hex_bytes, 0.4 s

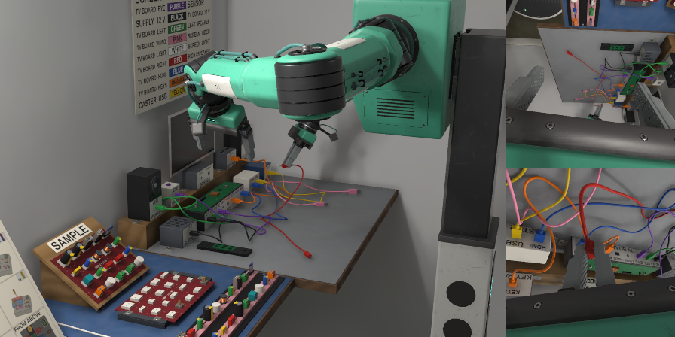R 120 663 2282, -48 87 -12, 23 -1 -97, 11. L -55 414 1523, 15 86 49, -89 -10 45, 110. Base. Camera 803, 0 29 96, 100 -1 0

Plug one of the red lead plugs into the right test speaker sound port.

7D33AF7E6A10805B6CFFF800800800800800800000800800800
